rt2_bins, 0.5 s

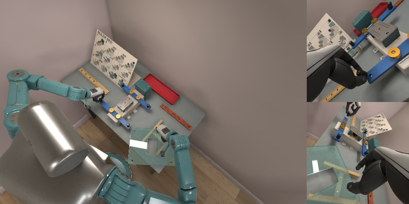R 384 -269 172, 0 0 -100, 54 84 0, 25, tips 15 19 124, 15 75 126, 6 43 74. L 415 183 121, 1 0 -100, -98 22 -1, 6, tips 15 -31 124, 16 -59 125, 7 -44 63. Base. Camera 109 -297 1120, 42 16 -90, 48 -87 7

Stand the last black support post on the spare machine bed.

0 128 128 128 128 128 128 187 128 128 128 128 128 128 128 128 128 126 123 123 128 128 128 255 128 128 128 128 128 128 128 128 128 128 128 128
